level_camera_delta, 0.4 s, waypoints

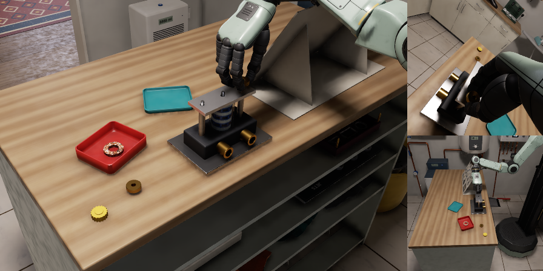R 96 479 809, 0 100 0, -74 0 -67, 21, tips 20 37 149, 31 76 150, 8 78 150, -13 49 79. Camera 628, 1 62 79, 100 -2 0

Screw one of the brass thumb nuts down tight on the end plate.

R500499499500566499484t502519494i499491498m500491497r500500494
